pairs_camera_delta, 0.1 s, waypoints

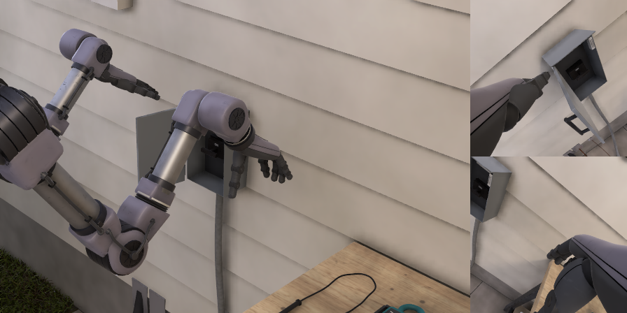R 36 56 1645, -2 89 45, 69 -31 65, 96, tips 15 -12 123, 26 105 124, 5 106 125, -16 106 122, -40 102 103. L -278 -112 1971, -1 89 46, -73 31 -61, 28, tips 56 -104 75, 30 -140 101, 5 -154 102, -20 -145 98, -44 -120 89. Base. Camera 1920, 2 -89 -45

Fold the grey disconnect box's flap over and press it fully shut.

R: position x=-1 y=+0 z=+0 | L: position x=-31 y=+12 z=+40 rotation rx=+2.2 ry=+16.5 rz=+2.3 grip=+1 thumb thumb_x=+0 thumb_y=+0 thumb_z=+0 index index_x=+1 index_y=-2 index_z=-3 middle middle_x=+0 middle_y=+2 middle_z=+2 ring ring_x=+0 ring_y=+0 ring_z=+0 little little_x=-1 little_y=-2 little_z=-3 | base forward=+0 left=+0 turn_left=+0.0
